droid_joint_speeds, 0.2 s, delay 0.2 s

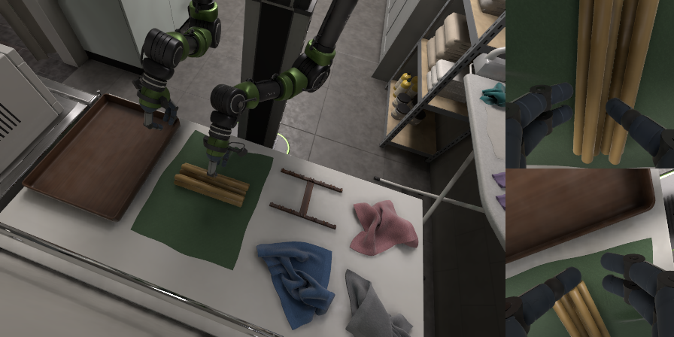R joints -7 -6 126 -15 -83 -160, 461 -201 990, 0 0 -100, -96 27 0, 18, tips 0 -17 142, 12 19 145, -12 19 145. L joints -32 4 103 -24 -68 -147, 516 5 928, 9 0 -100, 100 0 9, 30, tips 0 24 145, 12 -24 147, -12 -23 147. Torso joints 709. Base. Camera 864 177 1628, -48 -8 -87, -32 94 9

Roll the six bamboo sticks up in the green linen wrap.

[-0.35, -0.20, 0.00, -0.07, 0.17, 0.11, 0.74, 0.000, 0.000, 0.000, 0.000, 0.000, 0.000, 0.000, 0.000, 0.000, 0.05, -0.37, 0.46, 0.06, -0.14, -0.11, 0.76, 0.000, 0.000, 0.000, 0.000, 0.000, 0.000, 0.000, 0.000, 0.000, 0.000, 0.000, 0.000, 0.00]
